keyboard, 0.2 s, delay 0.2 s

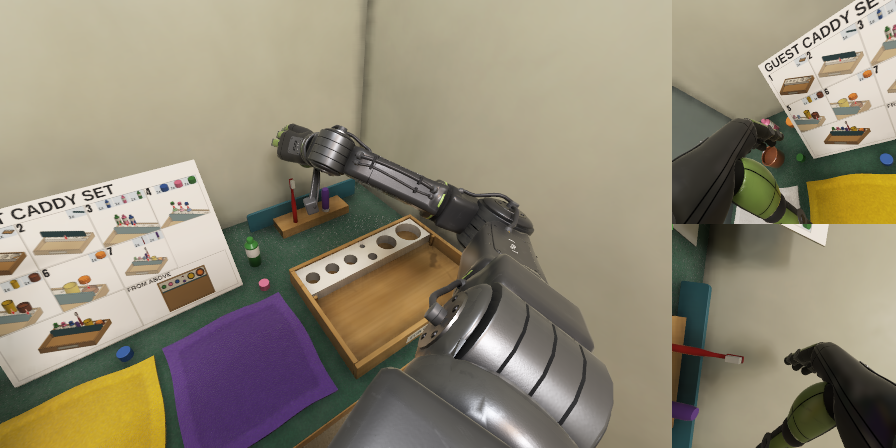R -73 337 647, 18 53 83, -95 -13 29, 96, tips 15 -12 123, 21 106 124, 4 106 125, -13 107 122, -28 104 102. L -478 335 171, 0 100 0, 79 0 -61, 96, tips 15 12 123, 21 -106 124, 4 -106 125, -13 -107 122, -28 -104 102. Base. Head -52 40. Camera 572, 0 65 76, 100 0 0

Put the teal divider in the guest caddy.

R> d7 f4 s7 k15 e9 j9
